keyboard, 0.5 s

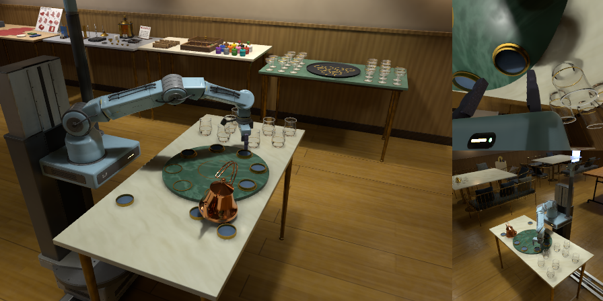R 83 744 1509, 0 100 0, -12 0 99, 72. Base. Camera 827, 0 47 88, 100 0 0

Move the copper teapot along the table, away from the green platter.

> r18
